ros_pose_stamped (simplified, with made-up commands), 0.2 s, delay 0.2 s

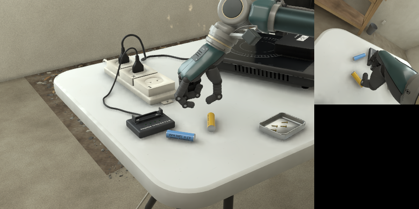R 550 -538 56, -8 -2 -100, 87 48 -8, 14, tips 17 26 107, 17 68 108, 6 44 75, -10 40 66, -21 39 60. Camera 430 274 467, 24 -87 -44, -97 -24 -4
pose: {position: {x: 0.5498, y: -0.5378, z: 0.0559}, orientation: {x: -0.507, y: -0.861, z: 0.027, w: 0.029}}
gripper: {position: 0.0144}
thumb: {thumb_x: 0.0169, thumb_y: 0.0264, thumb_z: 0.1066}
index: {index_x: 0.0171, index_y: 0.0679, index_z: 0.1080}
middle: {middle_x: 0.0057, middle_y: 0.0436, middle_z: 0.0746}
ring: {ring_x: -0.0098, ring_y: 0.0402, ring_z: 0.0657}
little: {little_x: -0.0212, little_y: 0.0393, little_z: 0.0595}

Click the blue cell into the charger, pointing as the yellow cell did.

pose: {position: {x: 0.5674, y: -0.5235, z: 0.0606}, orientation: {x: -0.372, y: -0.925, z: 0.073, w: 0.004}}
gripper: {position: 0.0141}
thumb: {thumb_x: 0.0171, thumb_y: 0.0256, thumb_z: 0.1068}
index: {index_x: 0.0174, index_y: 0.0677, index_z: 0.1079}
middle: {middle_x: 0.0056, middle_y: 0.0436, middle_z: 0.0746}
little: {little_x: -0.0209, little_y: 0.0395, little_z: 0.0595}
